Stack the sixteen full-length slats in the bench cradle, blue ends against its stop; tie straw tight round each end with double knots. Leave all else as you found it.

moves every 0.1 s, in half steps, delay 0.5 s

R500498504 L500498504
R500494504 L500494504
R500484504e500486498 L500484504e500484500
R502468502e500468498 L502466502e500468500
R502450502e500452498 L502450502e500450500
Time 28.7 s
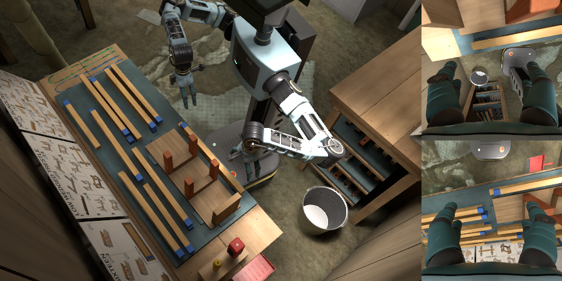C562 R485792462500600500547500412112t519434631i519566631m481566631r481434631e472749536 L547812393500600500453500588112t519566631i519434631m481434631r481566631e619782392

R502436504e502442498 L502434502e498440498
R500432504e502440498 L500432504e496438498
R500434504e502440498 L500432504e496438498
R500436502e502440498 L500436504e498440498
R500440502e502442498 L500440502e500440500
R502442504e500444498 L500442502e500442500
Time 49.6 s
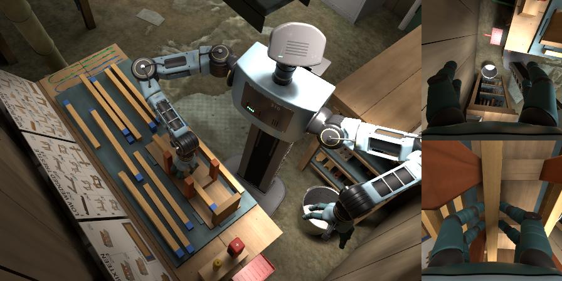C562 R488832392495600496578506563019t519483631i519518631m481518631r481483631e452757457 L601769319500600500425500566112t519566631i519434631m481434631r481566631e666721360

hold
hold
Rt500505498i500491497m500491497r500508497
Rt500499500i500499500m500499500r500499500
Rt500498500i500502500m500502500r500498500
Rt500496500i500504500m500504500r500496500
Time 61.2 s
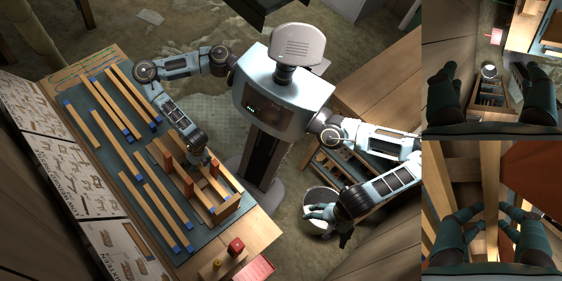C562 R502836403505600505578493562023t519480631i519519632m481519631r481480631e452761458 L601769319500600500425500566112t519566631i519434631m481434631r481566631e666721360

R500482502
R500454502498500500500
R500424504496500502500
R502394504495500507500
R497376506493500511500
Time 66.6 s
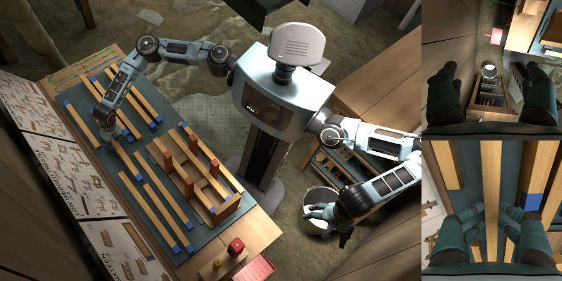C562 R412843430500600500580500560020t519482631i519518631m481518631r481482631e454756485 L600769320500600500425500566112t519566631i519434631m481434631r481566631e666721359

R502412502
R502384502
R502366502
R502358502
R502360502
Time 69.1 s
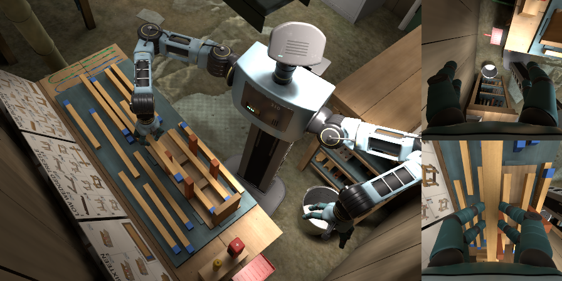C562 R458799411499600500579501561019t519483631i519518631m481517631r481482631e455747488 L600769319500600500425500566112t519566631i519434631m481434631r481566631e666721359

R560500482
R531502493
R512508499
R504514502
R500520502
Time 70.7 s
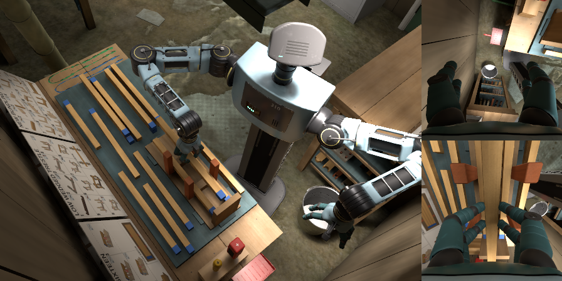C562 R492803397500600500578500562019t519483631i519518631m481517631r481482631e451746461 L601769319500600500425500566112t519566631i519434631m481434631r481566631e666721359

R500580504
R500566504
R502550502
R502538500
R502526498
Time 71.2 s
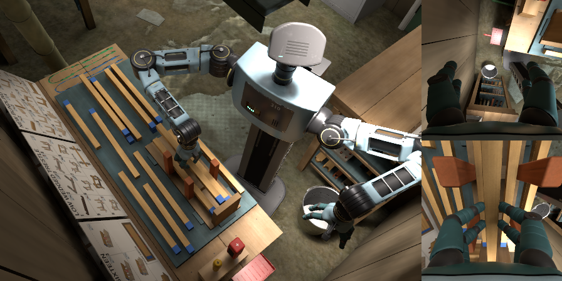C562 R492818396500600500578500563019t519483631i519518631m481517631r481482631e451753460 L601769319500600500425500566112t519566631i519434631m481434631r481566631e666721359

R500518496
R500510496
R500506498
R500502500
hold
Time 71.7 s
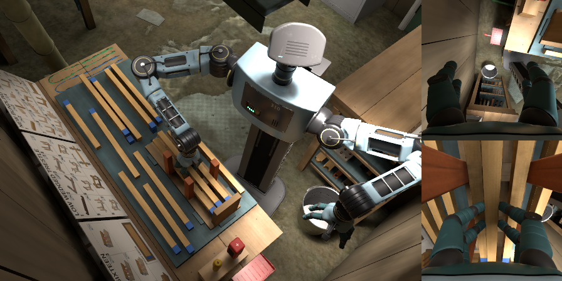C562 R492829396500600500578500563019t519483631i519518631m481517631r481482631e452757458 L601769319500600500425500566112t519566631i519434631m481434631r481566631e666722359

hold
Rt500507498i500488496m500487495r500513495
Rt500502500i500496499m500495499r500504499
Rt500499500i500501500m500501500r500499500
Rt500497500i500503500m500503500r500497500
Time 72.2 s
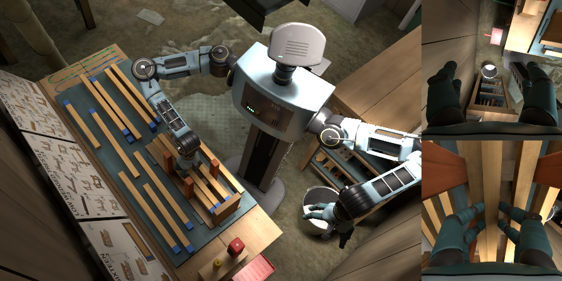C562 R492832395500600500578500563020t519482631i519518631m481517631r481482631e452758457 L601769319500600500425500566112t519566631i519434631m481434631r481566631e666722359

Rt500495500i500505500m500505500r500495500
Rt500491500i500509500m500510500r500491500
Rt500493500i500507500m500508500r500493500
Rm500505500
Rt500499500r500499500
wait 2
R500494502
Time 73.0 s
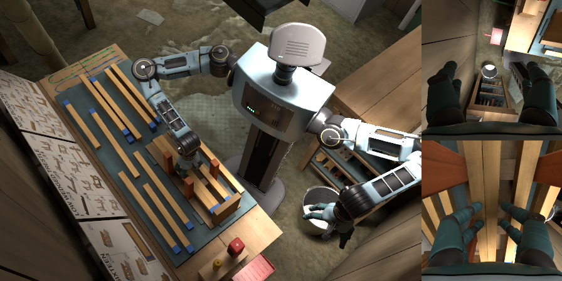C562 R492832395500600500578500563033t519475631i519524631m481524632r481475631e452758457 L601769319500600500425500566112t519566631i519434631m481434631r481566631e666722359

R500484502
R500460502
R500432502
R500402502
R498384504e495450511
R487382509
R468392517
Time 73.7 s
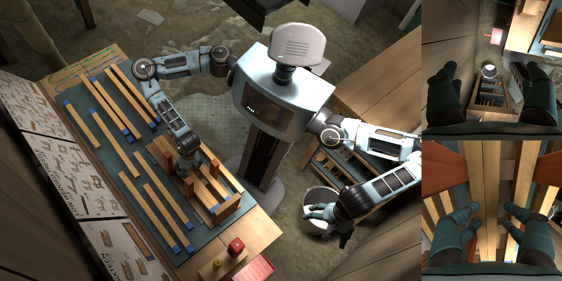C562 R492831395500600500578500563039t519473631i519527631m481527632r481473631e452758457 L601769319500600500425500566112t519566631i519434631m481434631r481566631e666722359

R435420531
R400450544
R373476557500502500500
R356498565
R348522568
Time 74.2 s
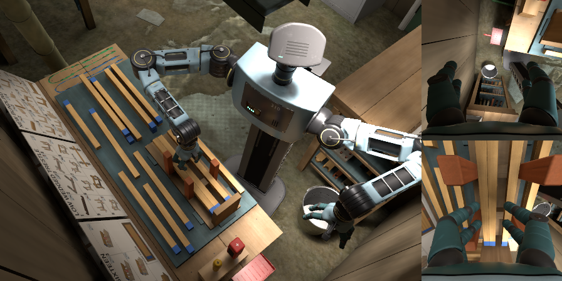C562 R491811395500600500578501563039t519473631i519527631m481527632r481473631e451750460 L601769319500600500425500566112t519566631i519434631m481434631r481566631e666722359

R344548570502502500500
R342578571502504502500e519514566
R342602571e515512549
R340618571
R343626572
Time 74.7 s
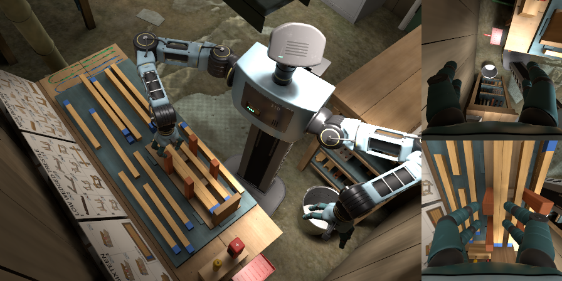C562 R470803404500600499578500562039t519473631i519527631m481527632r481473631e452748477 L601769319500600500425500566112t519566631i519434631m481434631r481566631e666722359

R347626572500502504500
R358618567
R383596556
R414570541
R448540525
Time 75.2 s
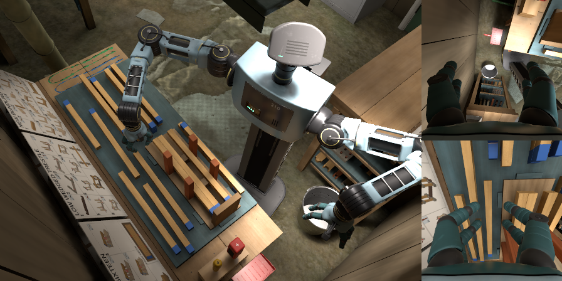C562 R438820417502600500579499561039t519473631i519527631m481527632r481473631e455750490 L601769319500600500425500566112t519566631i519434631m481434631r481566631e666721359

R475520515
hold
hold
hold
hold
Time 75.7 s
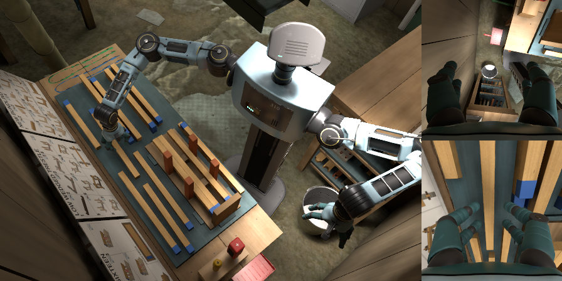C562 R414840428502600500580499560039t519473631i519527631m481527632r481473631e454755486 L600769319500600500425500566112t519566631i519434631m481434631r481566631e666721359

hold
hold
R504498500
hold
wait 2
R502512500
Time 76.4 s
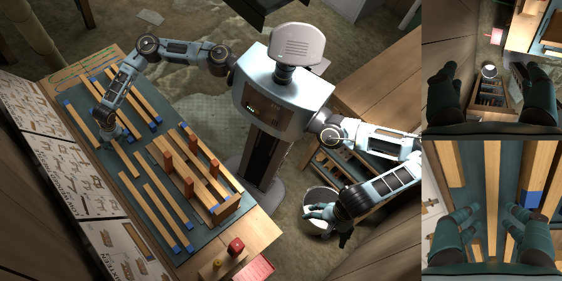C562 R412842429500600500580500560039t519473631i519527631m481527632r481473631e454756485 L600769320500600500425500566112t519566631i519434631m481434631r481566631e666721359

R504524500500502500500
R504534500
R504536500
R504530502
R502520502
hold
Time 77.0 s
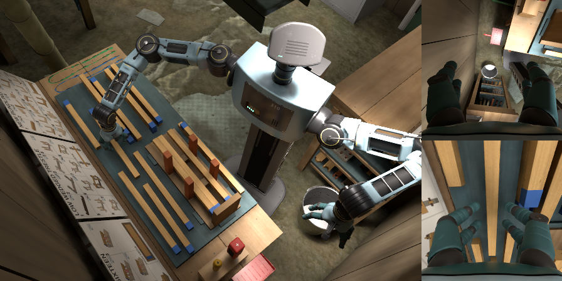C562 R412842429500600500580500560039t519473631i519527631m481527632r481473631e454756485 L600769320500600500425500566112t519566631i519434631m481434631r481566631e666721359

hold
hold
hold
Rt500505500i500495500m500494500r500505500
hold
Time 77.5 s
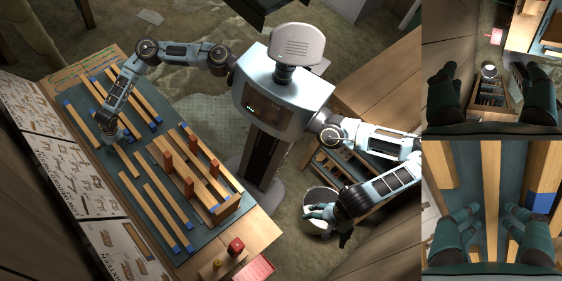C562 R413849429500600500580500560039t519473631i519527631m481527632r481473631e454758483 L600769319500600500425500566112t519566631i519434631m481434631r481566631e666721359

Rt500506500m500494500r500505500
Rt500506500i500495500m500494500r500505500
Rt500506500i500495500m500494500r500505500
Rt500506500m500494500r500505500
Rt500501500i500495500m500497500r500505500
Ri500495500m500499499r500501500
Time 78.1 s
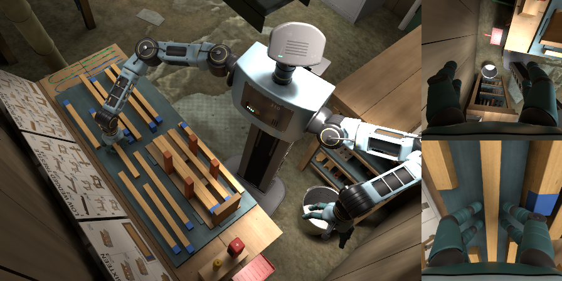C562 R413849429500600500580500560031t519477631i519524631m481523632r481477631e454759483 L600769320500600500425500566112t519566631i519434631m481434631r481566631e666721359

Rt500505498i500495498m500492497r500506498
Rt500510496i500489496m500485494r500512495
Rt500514495i500485494m500481493r500518493
Ri500485494
R502494500t500512496r500516494
R502488502i500484494
R502468502t500511496
R502438502
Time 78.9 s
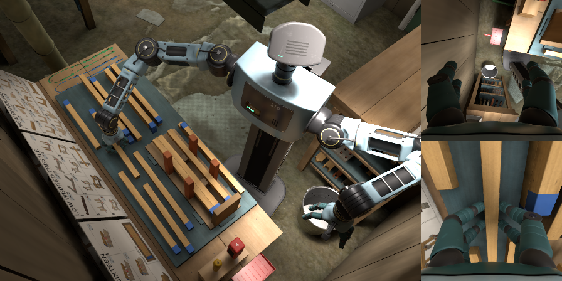C562 R413849429500600500580500560020t519483631i519518631m481518631r481482631e454759483 L600769320500600500425500566112t519566631i519434631m481434631r481566631e666721359

R502406502
R502378500
R502360502
R502352502e507464527
R502352502
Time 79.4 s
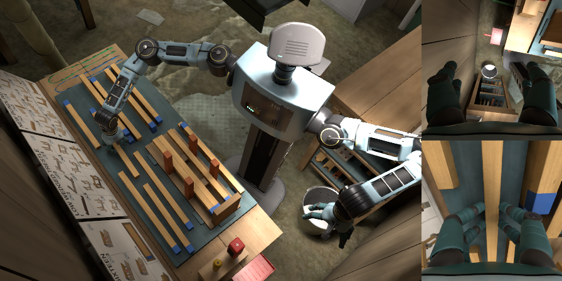C562 R413848429500600500580500560019t519483631i519518631m481518631r481483631e454758484 L600769319500600500425500566112t519566631i519434631m481434631r481566631e666721359

R502356500
R502372500
R502398502
R502430502
R502460502500502500500
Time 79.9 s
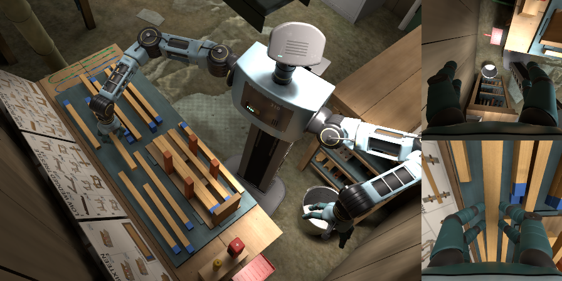C562 R413822429500600500580501560019t519483631i519518631m481518631r481483631e456751491 L600769320500600500425500566112t519566631i519434631m481434631r481566631e666721359

R514480497500512500500
R531490491500532500500
R556496482500558500500
R586498473500588500500
R609498465500612498500
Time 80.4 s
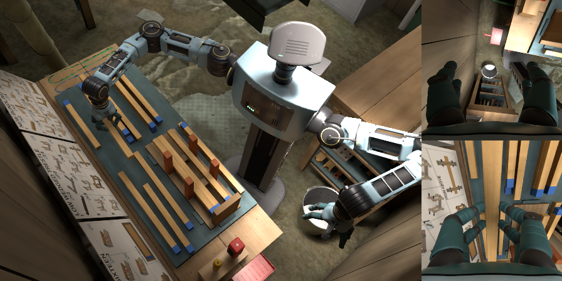C562 R413802429500600500580500560019t519483631i519518631m481518631r481483631e456748492 L600769320500600500425500566112t519566631i519434631m481434631r481566631e666721359

R622498459500628498500
R628498457500634498500
R630498456500638498500
R630498456500638498500e492494479 Le498500498
R630498458500638498500e491488471
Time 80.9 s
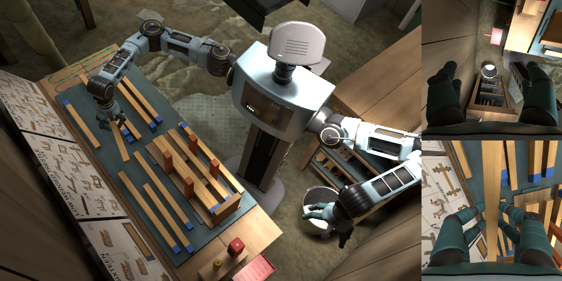C562 R420800426499600500593501536019t519483631i519518631m481518631r481483631e457748494 L600769320500600500425500566112t519566631i519434631m481434631r481566631e666721359

R632498458500638498500e484490461
R632498458498638498500e483494450
R632500458498638496500e482494442
R630500458498638496500e482490427
R630500458498638496500
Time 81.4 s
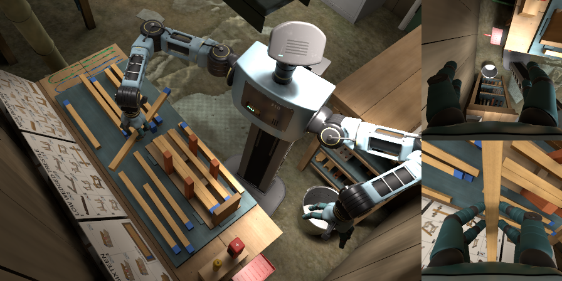C562 R444799417499600500586501448019t519483631i519518631m481518631r481483631e456748493 L600769320500600500425500566112t519566631i519434631m481434631r481566631e666721359

R630498458500638498500
R623498461500628498500
R607498467498612498500
R582498475498586498500
R553498485498554498500
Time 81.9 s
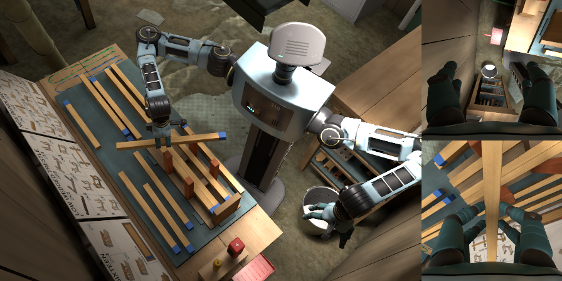C562 R470799409499600500507500400019t519483631i519518631m481518631r481483631e453746483 L601769319500600500425500566112t519566631i519434631m481434631r481566631e666721359

R529502493498530498500
R512508499e501498490
R504516502e500500498
R502520504500500498500t500510497i500483493
R502518504
